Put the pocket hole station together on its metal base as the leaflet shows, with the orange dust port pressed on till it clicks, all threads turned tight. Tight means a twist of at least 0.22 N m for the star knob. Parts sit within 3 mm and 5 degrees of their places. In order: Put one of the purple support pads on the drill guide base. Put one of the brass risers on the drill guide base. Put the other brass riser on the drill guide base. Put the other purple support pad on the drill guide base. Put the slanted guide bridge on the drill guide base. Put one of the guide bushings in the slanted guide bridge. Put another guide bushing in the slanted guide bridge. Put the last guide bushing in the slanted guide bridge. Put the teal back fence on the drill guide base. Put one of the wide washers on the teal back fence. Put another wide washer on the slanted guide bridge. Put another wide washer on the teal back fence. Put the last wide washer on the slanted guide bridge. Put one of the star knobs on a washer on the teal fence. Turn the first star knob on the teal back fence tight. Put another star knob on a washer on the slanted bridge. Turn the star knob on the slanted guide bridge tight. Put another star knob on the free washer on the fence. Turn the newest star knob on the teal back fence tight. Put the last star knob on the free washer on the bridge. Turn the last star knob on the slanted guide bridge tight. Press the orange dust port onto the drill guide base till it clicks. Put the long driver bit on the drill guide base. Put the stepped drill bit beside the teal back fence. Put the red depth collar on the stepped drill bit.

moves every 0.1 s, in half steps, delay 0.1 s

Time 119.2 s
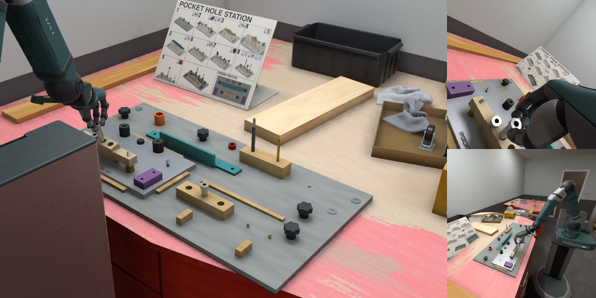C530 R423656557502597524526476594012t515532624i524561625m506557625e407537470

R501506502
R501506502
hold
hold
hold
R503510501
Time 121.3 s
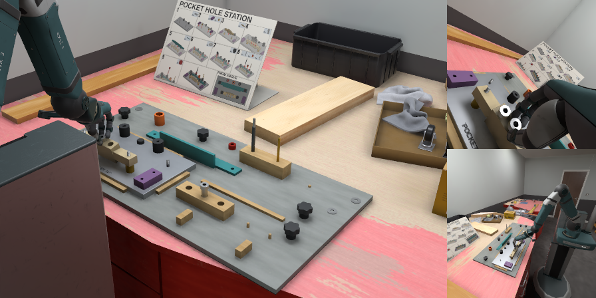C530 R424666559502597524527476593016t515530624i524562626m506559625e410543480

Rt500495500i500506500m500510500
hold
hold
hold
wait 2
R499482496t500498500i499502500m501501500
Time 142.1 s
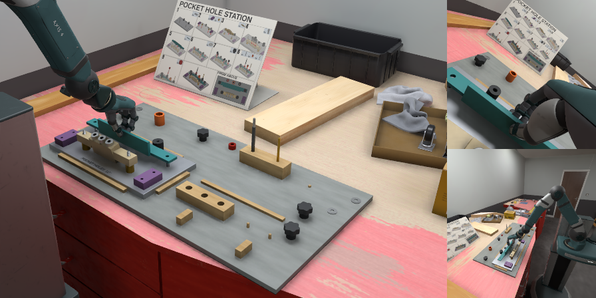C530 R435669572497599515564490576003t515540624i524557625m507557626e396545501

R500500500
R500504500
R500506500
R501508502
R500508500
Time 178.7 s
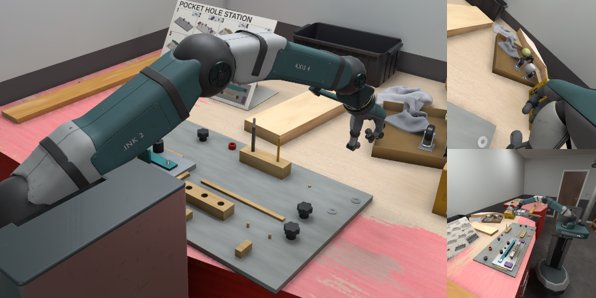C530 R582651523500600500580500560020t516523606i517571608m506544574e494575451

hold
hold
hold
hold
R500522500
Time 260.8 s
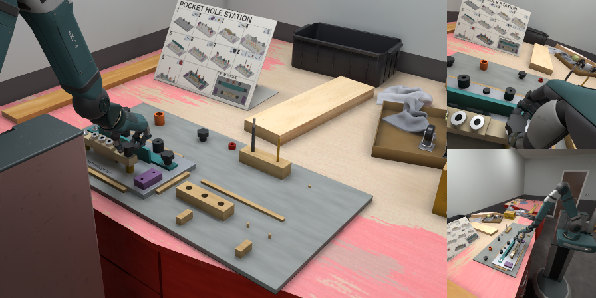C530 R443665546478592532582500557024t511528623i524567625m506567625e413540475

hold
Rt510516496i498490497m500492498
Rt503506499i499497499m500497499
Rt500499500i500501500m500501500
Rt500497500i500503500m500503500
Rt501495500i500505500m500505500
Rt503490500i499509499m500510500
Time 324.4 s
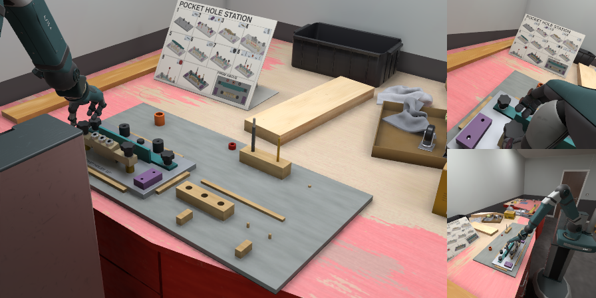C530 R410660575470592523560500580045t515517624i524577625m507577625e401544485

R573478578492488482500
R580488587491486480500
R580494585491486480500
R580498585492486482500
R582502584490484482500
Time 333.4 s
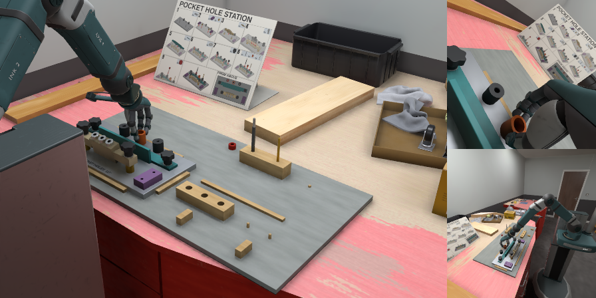C530 R444677584502600500534499594025t514525624i524564625m506565625e416560499

Rt500492500i500510500m500510500
Rt501493500i500510500m500510500
Rt501496500m500507500
Ri500503500m500502500
hold
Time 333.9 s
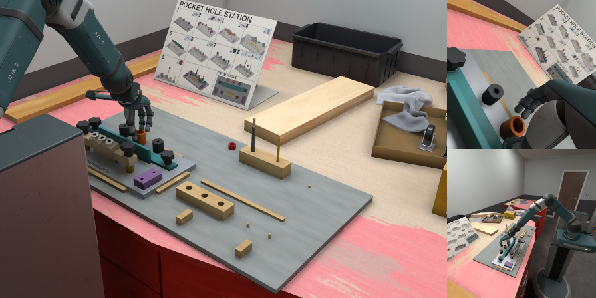C530 R444676584501600500534499594043t515518624i524575625m506575625e416559499

Rt500501500
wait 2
R500484500
R500470500
R500464500
R500468500
R500480500
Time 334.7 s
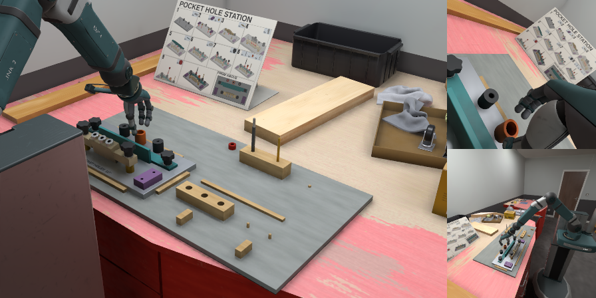C530 R444671584502600500534499594042t515518624i524575625m506575625e415557497

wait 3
Rt500499501i499501501
Rt500493502i498509502m499491497
Rt500482501i496520501m498477480
Rt500475499i493523499m499470461
Rt500476497i494521496m501478455
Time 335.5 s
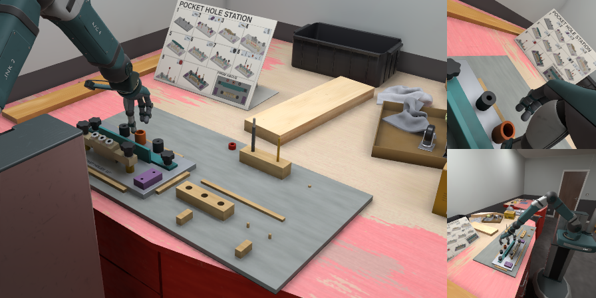C530 R444669584501600500534499594049t515512626i522584627m505565620e415556496

Ri495512497m501491470
Rm501499487
Rm500500495
hold
hold
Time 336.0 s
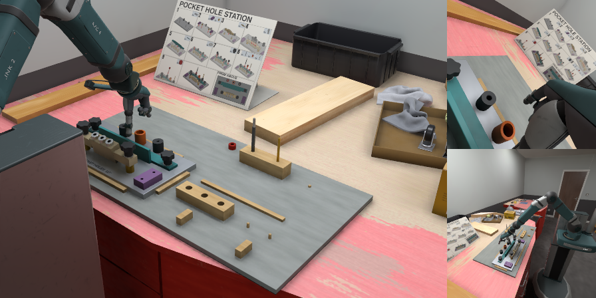C530 R444669584501600500534499594072t515488623i515606624m506544575e415556496

hold
hold
R502478499t500513502i500494502
R506454498t500518502i500489502
R523430492500504500500t500516501i500488501
R544418485500508500500t500511500i500489500
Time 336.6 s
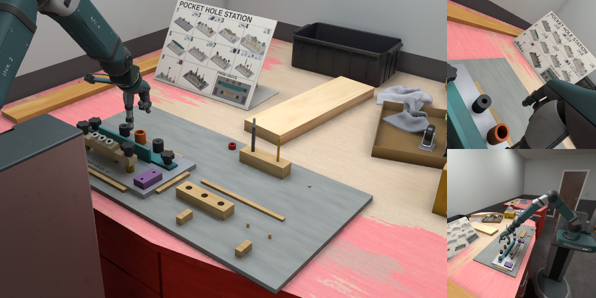C530 R445663584502600500534499594055t515501625i515597626m506544574e414554494

R568424477500514500500t500511500i500490500
R587444470500518500500t500514500i500489500
R601468468500520500500t500514500i500489500
R609482465500520500500t500510500i500490500
R612494462500520500500t500509500i499489500
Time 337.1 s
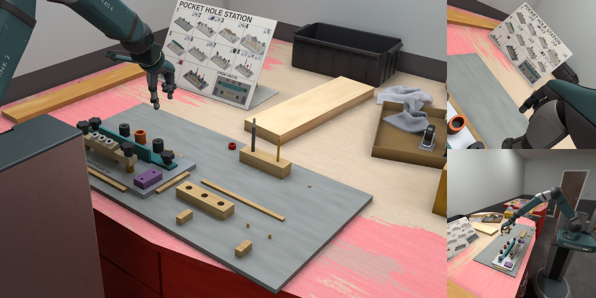C530 R465649577501600500547499588029t515519625i516581626m506544574e418548485

R614498461500522500500t500508500i499488500
R612500462500520500500t500500499i500496499
R612500462500520500500t501512497i502486497m500500498
R612500462500520500500t501504499i501494499m501500500
R612500462500518500500t502516496i502483496m500500498
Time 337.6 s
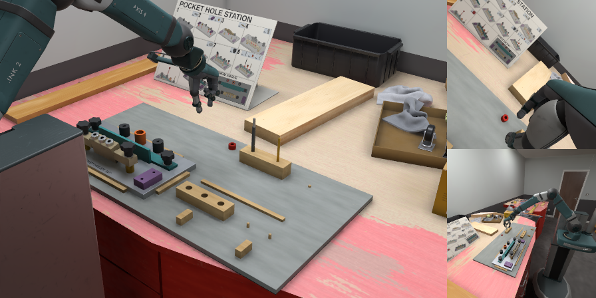C530 R493648568501600500562500578011t515529623i516566624m506544573e428551483

R612500462500518500500t502522492i503478492m500500497
R612502462500518500500t500500501i499500500m500500501
R609504461500518500500t499489504i498512504
R609508461500516500500t499487504m500500502
R604520464502516499500t499492502m500500501
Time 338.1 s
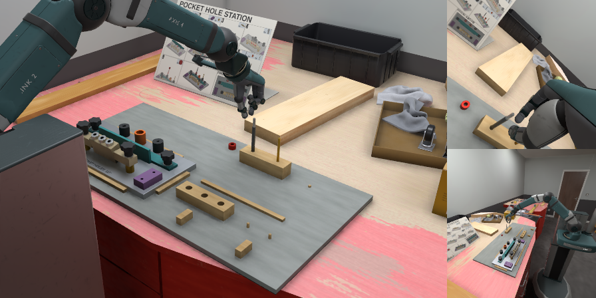C530 R520649559500600500574501568004t516533623i516561624m506543573e441559482

R595532468501514497500
R566540475m500500501
R535538486499504498500
R513524494
hold
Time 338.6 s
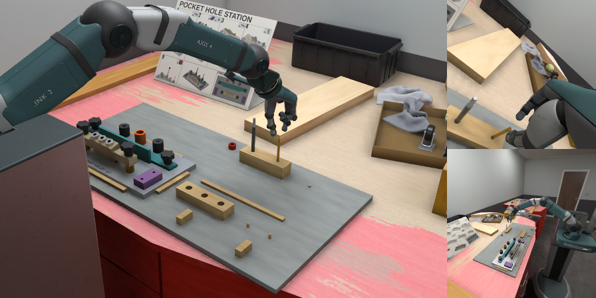C530 R537657553500600500579500561011t515528625i516565625m506543574e451571483

hold
hold
R500512500
R500524500
R500538500
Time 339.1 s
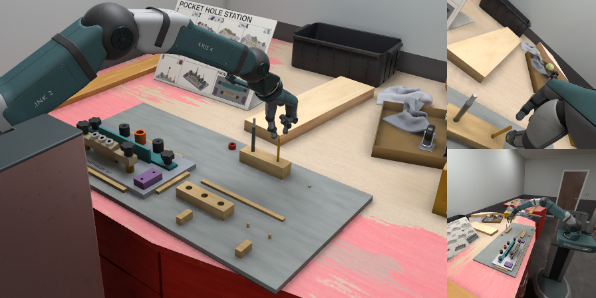C530 R537659553500600500579500561012t515528625i516565625m506543574e452572483

R500542500
R500538500
R500528500
R500514500
hold
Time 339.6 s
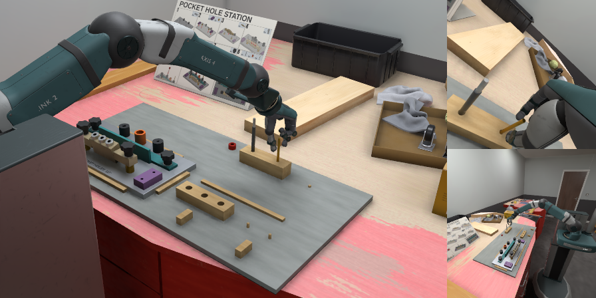C530 R538667553500600500579500561012t515528625i516565625m506543574e454576484

hold
hold
Rt500506500i500495500
hold
Rt500506500i500495500
Rt500505500i500495500
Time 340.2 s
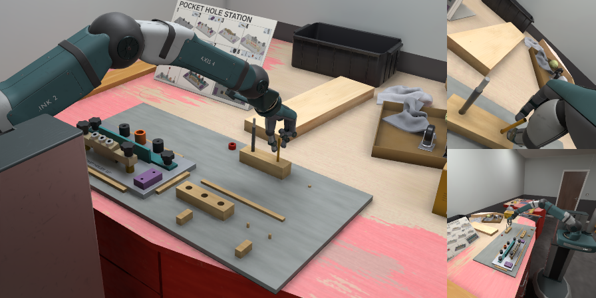C530 R538668553500600500579500561005t515533625i516561625m506543574e454577484

Rt500505500i500495500
Rt500505500i501495500
Rt500505500i501494500
Rt500502500i501496500
Rt500504498i500495498m500500499
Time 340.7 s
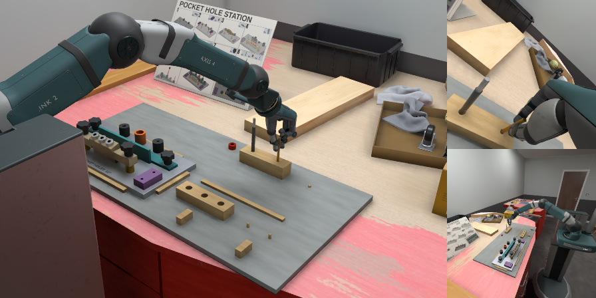C530 R538667553500600500579500561000t515538625i516556626m506543574e454577484

Rt501509496i501492496m500500497
Rt501512495i501490495
Rt501511496m500500497
Ri502490497m500500497
Rm500500497
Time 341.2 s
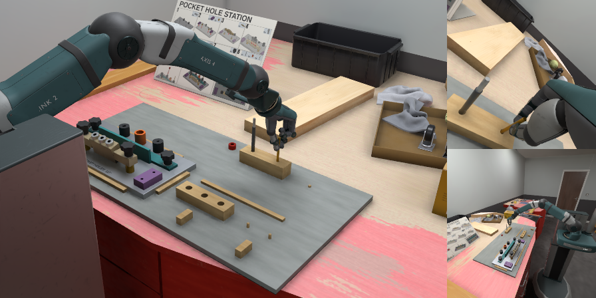C530 R538668553500600500579500561000t515539624i516555625m506544571e454577484

Rt501508498i501492498m500500497
Rt501505499i501495498m500500497
Rm500500497
R500490500i501495498m500500497
R500474500m500501498
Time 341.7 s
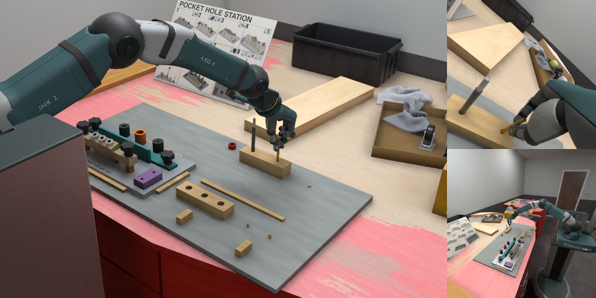C530 R538667553500600500579500561000t515538624i517555625m506544567e454577484

R498458501
R498450501
R482450504500498500500
R453454512500494500500t501507498
R420462519500490500500i501494498
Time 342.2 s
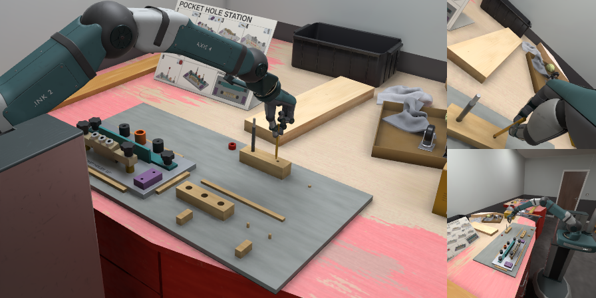C530 R535657554500600500579500562000t515539624i516555625m506545565e451571483

R401472525501488502500
R391480529499486503500i501493498m500500499
R388486530499484503500t502508497i501492497
R386488531498484501500t502509497i501491497m500500498
R386488531501484502500t502510497i501490497
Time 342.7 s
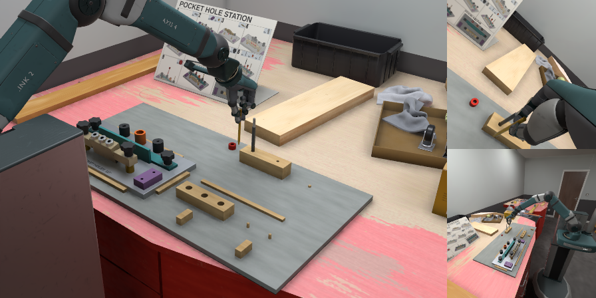C530 R510651560500600500571500571000t515539624i516555625m507545564e439557482

R388490530499482503500
R388490530498482501500
R386490531498482501500i502490496
R386490531501482502500
R388492530501482502500
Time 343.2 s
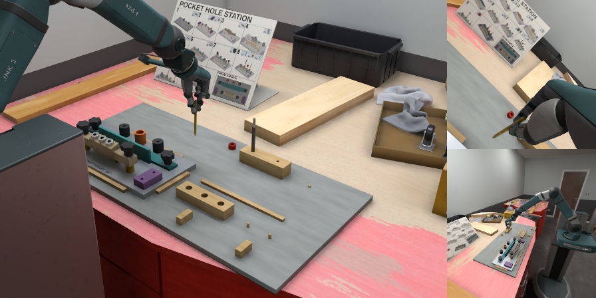C530 R482648567500600500559500581000t516539624i516555626m507545563e426548481

R390496529499480503500
R405502526498482501500
R429508520500488500500
R458510512501494502500
Rt501507498i501494498
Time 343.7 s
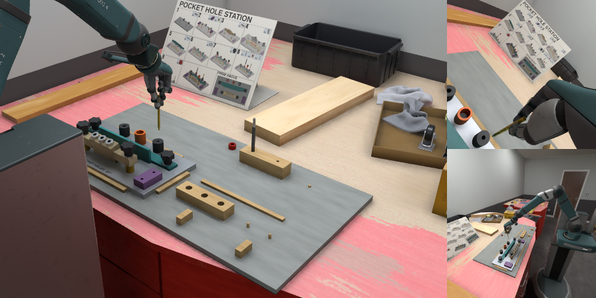C530 R460648573499600500547501588000t516539624i517555625m507545563e417545482

Rt501504499i500496499m500500501
Rm500500502
Rm500499503
R498506501502498499500
R500520500505498496500
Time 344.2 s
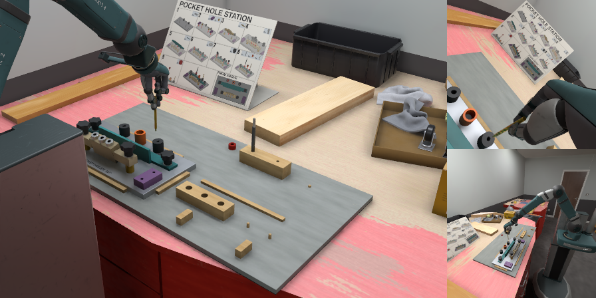C530 R458649573499600499546501589000t516539625i516556626m507544565e416545482

R499530498506496494500
R501534496506496494500
R499530496506498494500
R499524498
R500518500
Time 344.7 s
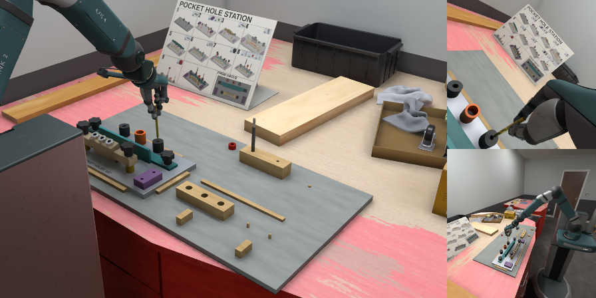C530 R458656573504600505544494590000t516539625i516556626m507544566e417547484

R500514500500500500500
R500514500
R500514500
R500510500
R500504500
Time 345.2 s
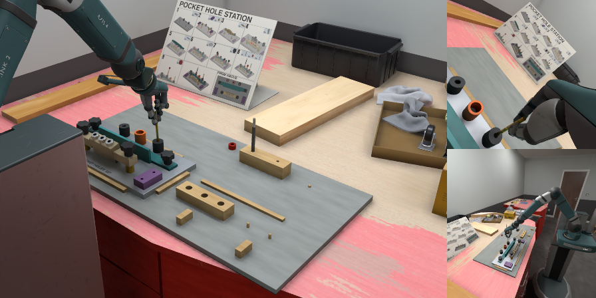C530 R458660573504600505544494590000t516539625i516556626m507544566e418548486

hold
hold
R500508500
R500516500
R500520500
R500518500
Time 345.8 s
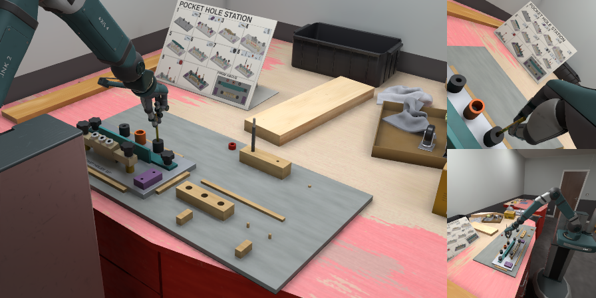C530 R458662573504600505544494590000t516539625i516556626m507544566e418549487

Rt500505498m500500501
hold
hold
hold
hold
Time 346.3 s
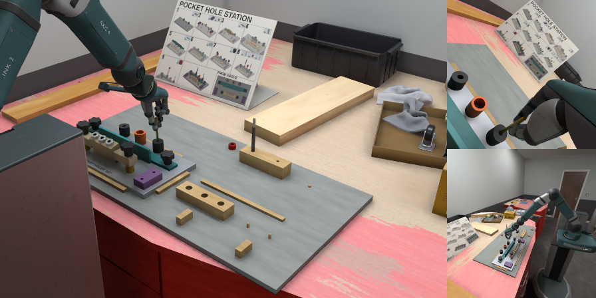C530 R458664573504600505544494590000t516539624i516556626m507544567e419550488

R500500500t500503499i501496499
Rt500501500i500499500
Rt500499500i500501500
Rt500497500i499503500
Rt500495500i499505500
Rt500491500i499509500m500500502
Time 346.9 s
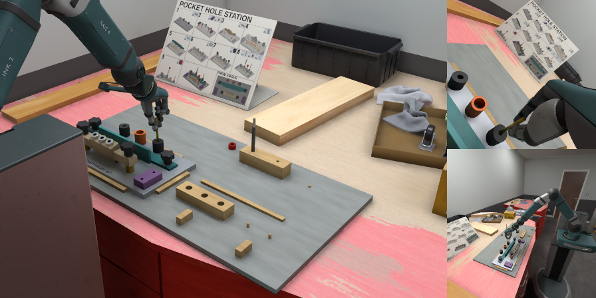C530 R458664573504600505544494590000t515537624i516557626m507544567e419550488

Rt500493500i499507500m500499504
Rt500496500i500504500
Rm500499504
Rm500500502
Rm500500502
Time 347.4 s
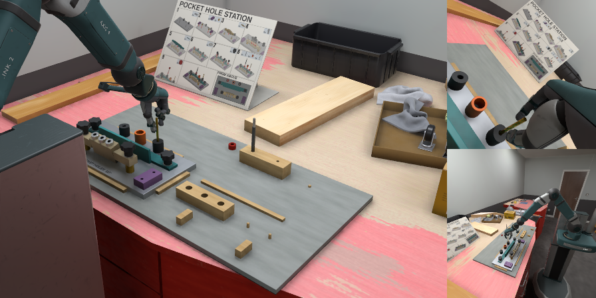C530 R458664573504600505544494590010t515529624i515565626m507543572e419550488

Rm500501502
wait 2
R500480500t500498500i500501499
R502460499
R516444497500502500500
R534444495498506501500
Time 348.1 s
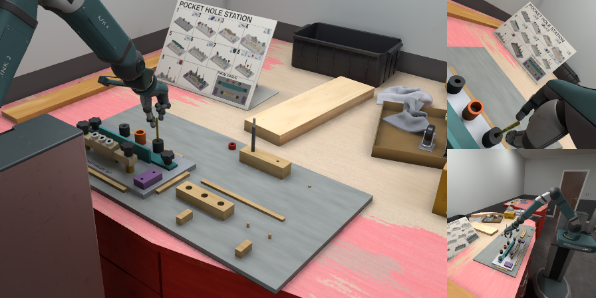C530 R458659573504600505544494590012t515528624i516565625m507544574e418549486

R568458494498512501500
R594474491499516503500
R610486488499520503500
R614488486499520503500
R614488486498518501500
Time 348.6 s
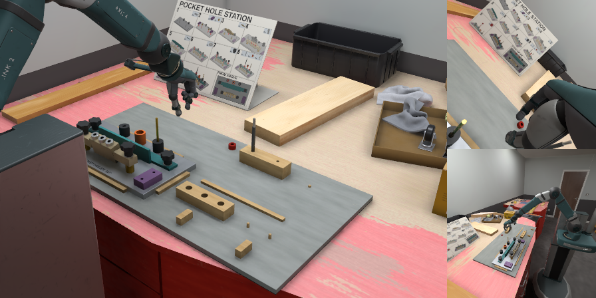C530 R479651571503600503555496583012t515527624i516565625m507544574e423548483

R614488486498516501500
R614490486498516501500
R614492486499516503500
R611494485499516503500
R603496486499514503500
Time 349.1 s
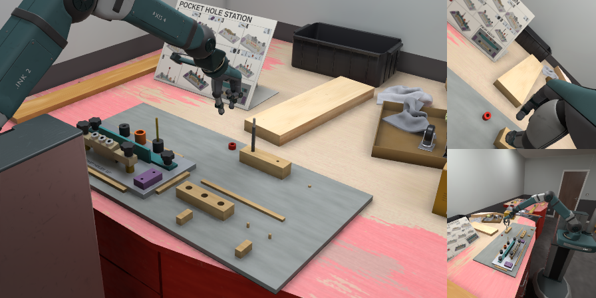C530 R507648568501600501567499574013t515527624i516565625m507544574e435557485

R578504488500510500500
R552510493500506500500
R526508495
hold
R501500497
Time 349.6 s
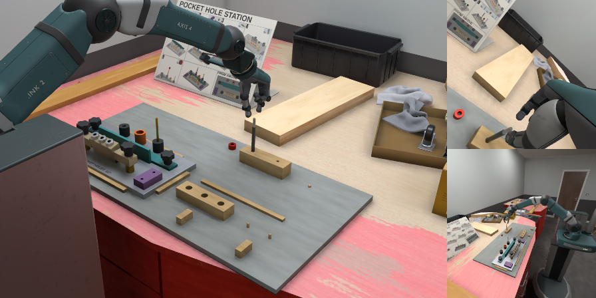C530 R522649566500600500572501569013t515527624i516565625m507544574e444566486

hold
hold
hold
R500514500
R500530500
R502546499
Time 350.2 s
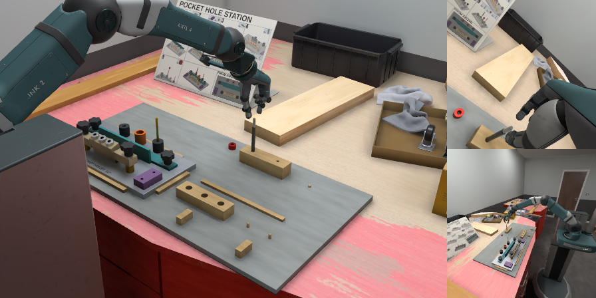C530 R522651566500600500572500569013t515527624i516565625m507544574e444566486

R502550499
R502554499502502499500
R500552500
R500546500
R500534500
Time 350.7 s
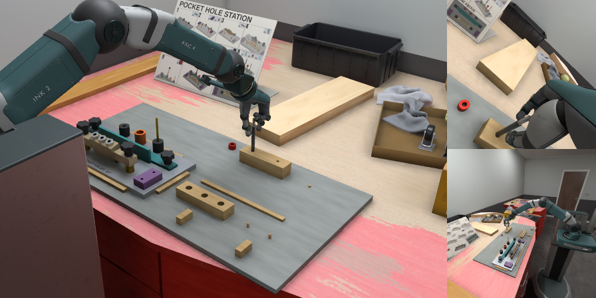C530 R522664566500600500573500569013t515527624i516565625m507544574e446571488

R500518500
R500506500
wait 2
Rt500506500i500497501
hold
Ri500496500
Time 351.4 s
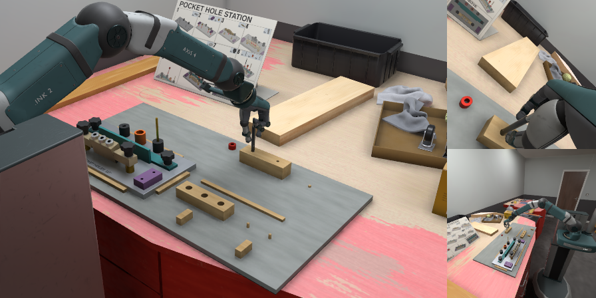C530 R522668566500600500573500569012t515528624i515565625m507544574e447574489

Rt500505500i501493500
Rt500505500
Ri501494500
Rt500505500i501493500
Rt500503499i500496499
